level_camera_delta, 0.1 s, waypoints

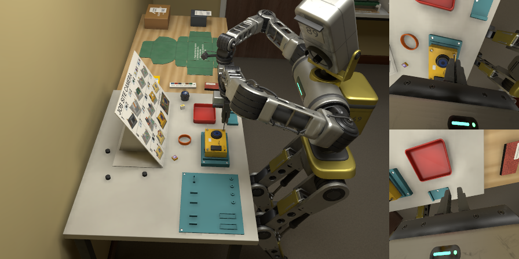R 149 819 1214, 0 100 0, 2 0 100, 16. L 151 826 987, -1 100 0, 100 1 -4, 2. Base. Camera 942, 3 67 74, 100 -4 0

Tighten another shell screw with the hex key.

R500500500 L500503500500557500498 B500500500
